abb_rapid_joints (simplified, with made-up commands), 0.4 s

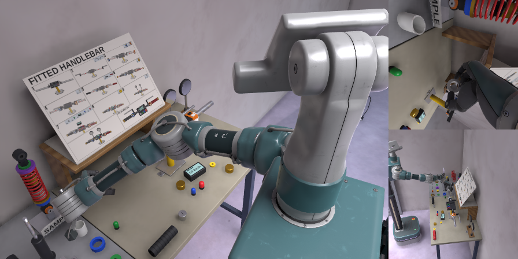R joints 76 11 -109 59 36 -94 46, 642 -173 145, -24 -82 -52, 97 -17 -17, 20, tips 17 22 107, 17 71 108, 6 44 68, -10 42 60, -22 41 55. Torso joints 769. Base. Camera 45 302 924, 38 -68 -62, -88 -46 -3
MoveAbsJ [75.6,11.0,-109.1,58.8,36.3,-94.1,46.0], v10, fine, tool0;
g_MoveTo 20.0;
Set_thumb [16.7,22.3,106.7];
Set_index [16.7,70.8,108.2];
Set_middle [6.0,43.7,67.7];
Set_ring [-10.1,41.7,60.1];
Set_little [-21.9,40.7,54.6];
Set_torso [768.8];
Set_base [0.0,0.0,0.0];

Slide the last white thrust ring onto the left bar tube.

MoveAbsJ [75.9,14.1,-109.1,61.7,35.7,-93.8,46.3], v50, fine, tool0;
g_MoveTo 16.6;
Set_thumb [16.3,23.6,106.1];
Set_index [17.6,67.0,106.9];
Set_middle [6.0,43.7,67.8];
Set_ring [-10.1,41.7,60.2];
Set_little [-21.6,40.8,54.7];
Set_base [0.0,-0.2,0.0];
